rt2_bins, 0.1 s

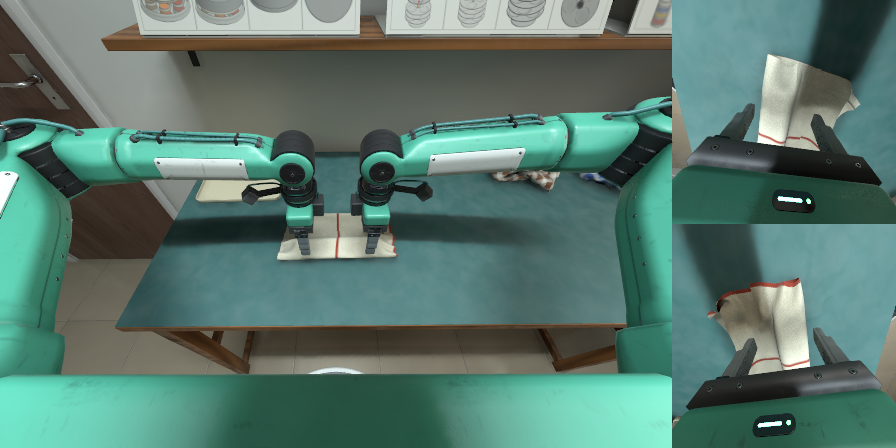R 475 -76 840, 1 0 -100, -100 -2 -1, 84. L 472 68 840, 1 -1 -100, 100 3 1, 84. Base. Head 0 50. Camera 132 0 1284, 64 0 -77, 0 -100 0

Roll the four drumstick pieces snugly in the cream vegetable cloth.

0 128 128 128 128 132 128 60 129 128 127 128 132 128 60 128 128 128 128 128
